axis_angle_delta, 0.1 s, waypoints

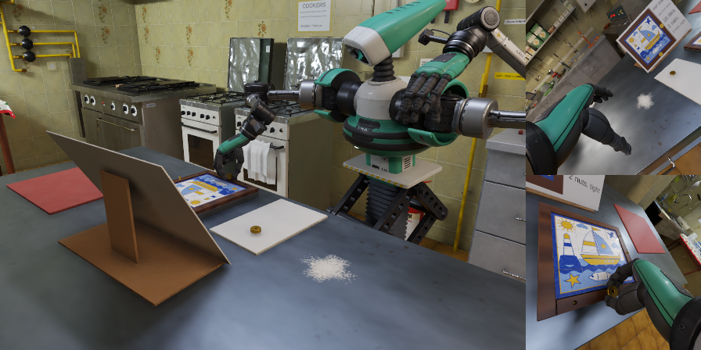R 519 -191 49, 3 0 -100, 87 -49 3, 17, tips 15 31 124, 23 61 125, 6 65 126, -10 41 57, -22 41 51. L 379 367 307, 16 0 -99, -99 0 -16, 96, tips 15 12 123, 21 -106 124, 4 -106 125, -13 -107 122, -28 -104 102. Base. Camera 1090 847 468, -53 -78 -34, -83 56 -1

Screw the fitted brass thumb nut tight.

right position: 0.0 -0.2 0.0; rotation: -0.03 0.02 -1.00 26.1; gripper: 0.2; thumb: 0.2 1.7 -0.5; index: -0.2 -0.8 -0.3; middle: -0.1 -1.2 -0.5; ring: 0.0 0.2 -0.1; little: 0.0 0.1 0.0
left position: 0.0 0.0 0.1; rotation: -0.19 0.93 0.31 0.8
base: 0.0 0.0 0.0
